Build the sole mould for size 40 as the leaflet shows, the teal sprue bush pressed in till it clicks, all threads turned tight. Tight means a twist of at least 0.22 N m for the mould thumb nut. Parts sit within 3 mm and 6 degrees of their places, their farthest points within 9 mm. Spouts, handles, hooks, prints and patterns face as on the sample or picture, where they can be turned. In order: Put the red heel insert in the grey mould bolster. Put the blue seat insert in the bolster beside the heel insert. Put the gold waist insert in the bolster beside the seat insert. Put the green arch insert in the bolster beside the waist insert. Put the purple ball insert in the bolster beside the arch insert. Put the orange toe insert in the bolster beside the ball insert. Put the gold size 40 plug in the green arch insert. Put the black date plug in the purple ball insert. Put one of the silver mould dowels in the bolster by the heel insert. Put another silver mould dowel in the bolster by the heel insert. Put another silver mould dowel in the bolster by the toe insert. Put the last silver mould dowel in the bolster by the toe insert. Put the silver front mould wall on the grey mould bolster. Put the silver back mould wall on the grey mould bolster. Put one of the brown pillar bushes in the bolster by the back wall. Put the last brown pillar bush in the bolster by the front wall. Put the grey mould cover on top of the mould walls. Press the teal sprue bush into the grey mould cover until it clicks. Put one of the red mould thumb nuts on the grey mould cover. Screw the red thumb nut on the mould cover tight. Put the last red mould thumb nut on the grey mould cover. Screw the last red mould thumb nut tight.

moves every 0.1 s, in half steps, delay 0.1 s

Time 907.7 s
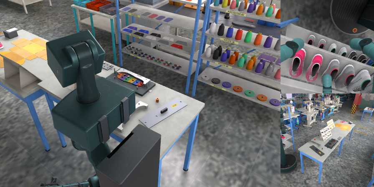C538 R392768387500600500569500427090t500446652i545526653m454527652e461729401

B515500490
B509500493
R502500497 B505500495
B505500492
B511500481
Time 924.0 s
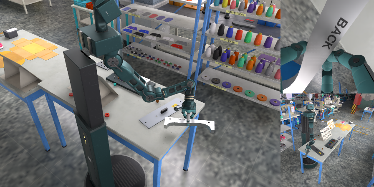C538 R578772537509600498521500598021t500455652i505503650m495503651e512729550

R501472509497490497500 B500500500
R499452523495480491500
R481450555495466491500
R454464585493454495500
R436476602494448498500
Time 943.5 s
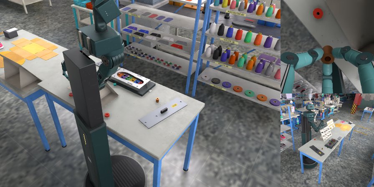C538 R369746616500600499598500480018t500484652i516509652m485509652e423731577

B469499551
R490500493 B462498561
B459498567
B459497568
B462498561
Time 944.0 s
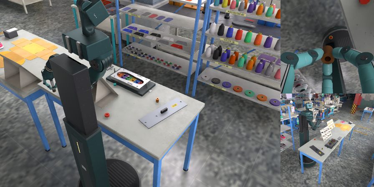C538 R337747583500600500600500502018t500484652i516509652m485509652e400730559

B468498550
B478499535
B489499518
B503500503
R508498509 B518500499
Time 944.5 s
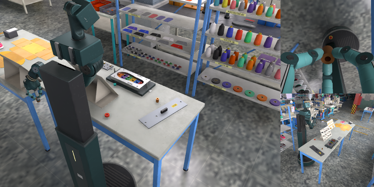C538 R325747564500600500599500513018t500484652i516509652m485509652e390730548

R508498509 B534500499
B546500500
B555500501
B559500502
B558500501
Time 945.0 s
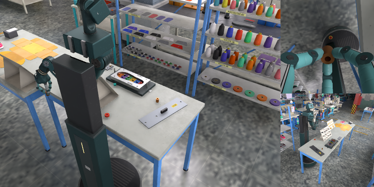C538 R339746586500600500599500512018t500484652i516509652m485509652e404731568

B551500501
B540500501
B525500501
B510500500
hold
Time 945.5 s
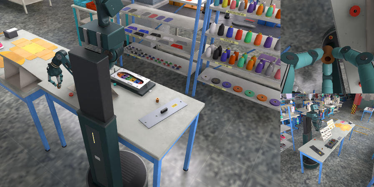C538 R350746602500600499599500513018t500484652i516509652m485509652e414731583

hold
hold
hold
hold
hold
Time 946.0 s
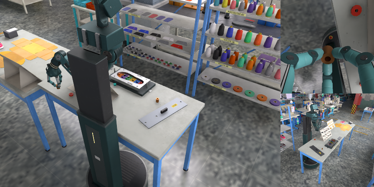C538 R349746601500600500599500513018t500484652i516509652m485509652e413731583

hold
hold
hold
R502496501t500512495i484491491
R502476501
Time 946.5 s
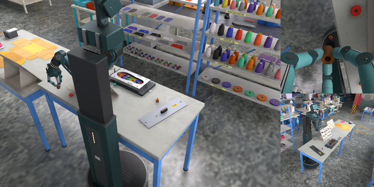C538 R349746600500600500599500513018t500484652i516509652m485509652e413730583

R500448500
R497416500500498500500
R493394502500496503500
R479386511501500511500
R470390525501506520500
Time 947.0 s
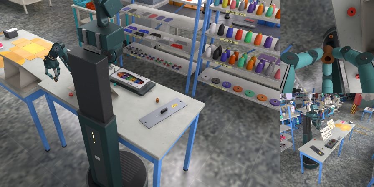C538 R347724601496600500599504514018t500483652i516509652m485509652e403721588

R480402549501512523500
R499420574501516520500
R522450594501520511500
R539478607500522503500
R551496609498522499500
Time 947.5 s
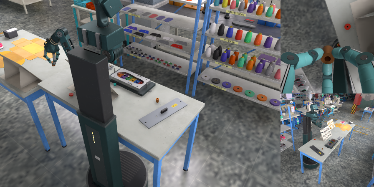C538 R348707621483599503599517499018t500483652i516509652m485509652e401711602

R555502607500522497500
R560506604500520494500
R563506601499520492500
R567508599499520492500
R570508596498518490500
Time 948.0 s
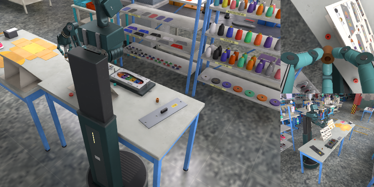C538 R364709649489599504597511480018t500483652i516509652m485509652e411709616

R575506593498518490500
R582504588498518493500
R589504581498518496500
R594500575500518497500
R601500567501520498500
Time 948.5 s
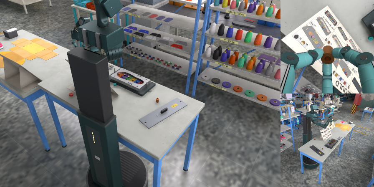C538 R386710672495600503593505464018t500483652i516509652m485509652e424705628

R603500561501520498500
R604500557500520497500
R607500557498520496500
R608504553497518497500
R610504551495516496500
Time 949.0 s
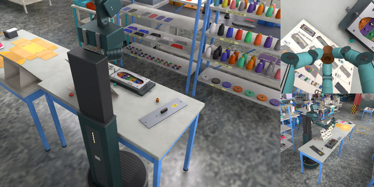C538 R414711687498600502585503448018t500483652i516509652m485509652e441704635

R608508550495516496500
R604516552498516496500
R589544547500514497500
R572572539500510497500
R543600524
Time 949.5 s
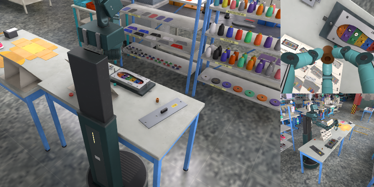C538 R439720700500600499578499437018t500483652i516509652m485509652e455703637

R518612510
R504620501502498501500
R500618500502496501500
R498612499500496500500
R498600499501496498500
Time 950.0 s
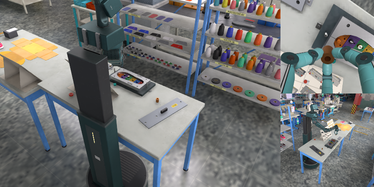C538 R442750701500600499579499439018t500483652i516509652m485509652e457715629

R501574498
R501548498
R500520500
R498506499
hold
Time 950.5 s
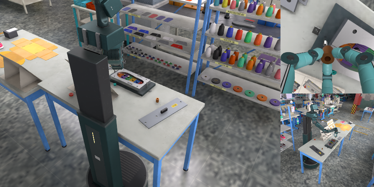C538 R442762701501600500580499439018t500483652i516509652m485509652e457718626

hold
R498510499
R496522499
R493532499502500501500
R493534499
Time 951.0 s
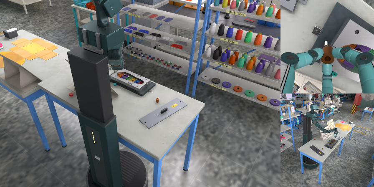C538 R441766701500600500579500439018t500483652i516509652m485509652e456719625

R496536499
R498534499
R500532500
R500532500
R500530500
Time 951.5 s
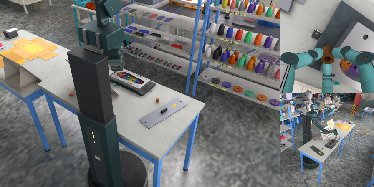C538 R440775701500600500579500439018t500483652i516509652m485509652e456721624

R501532498
R500530500
R500526500
R500514500
hold
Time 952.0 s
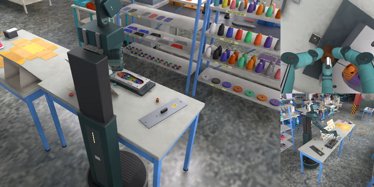C538 R440782701500600500579500439018t500483652i516509652m485509652e456721624

R501500498
hold
Rt500510496i489493494m512493494
R500498500t500503498i496497498m504497498
R500496500t500499500i501500500m499500500
Rt500499500i501501500m499501500
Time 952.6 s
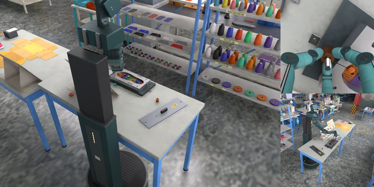C538 R440782701500600500579500439019t500483653i516509652m484509653e456721624

R500496500t500498500i501501500m499501500
R500496500t500498500i502501500m498501500
R500492500t500494500i505503500m495503500
R500480500t500493500i506503500m494503500
R500468500i504502500
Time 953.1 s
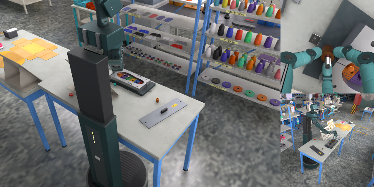C538 R440781701500600500580500439028t500478653i520512652m481511653e456721624

R501460498
R505458494
R524466476500504500500
R544478456499510502500
R562490435499514502500
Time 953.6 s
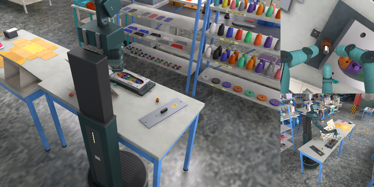C538 R444771698500600501578500438036t500474653i523513652m477513653e459725619

R575494424500516500500
R581498417498518499500
R581500417497520500500
R581502417497522500500
R581502417498524499500
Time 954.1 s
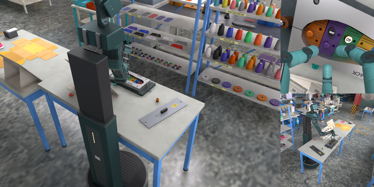C538 R464770677499600501567501426036t500474653i523513652m477513653e466737601

R580502418498526499500
R581502420498528499500
R583500418498528499500
R581500417497530500500
R580502418497532500500
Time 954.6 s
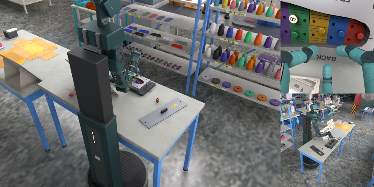C538 R485770655500600501547501412036t500474653i523513652m477513653e469742585

R581502417498534499500
R583500418498536499500
R583500418498538499500
R581500420498540499500
R580502418498540499500
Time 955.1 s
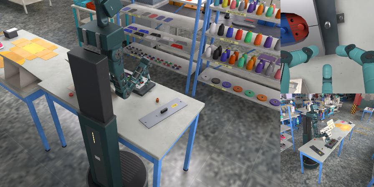C538 R506770634499600501516501401036t500474653i523513652m477513653e469744574

R581504420498540499500
R580510421498538499500
R572520427498534499500
R560528438498530499500
R541530459498520499500
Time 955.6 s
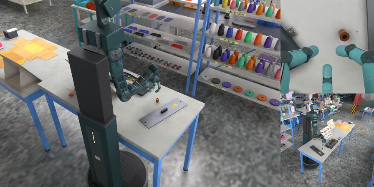C538 R526773613499600501482501402036t500474653i523513652m477513653e470745569

R524526479498512499500
R511516491
hold
hold
hold
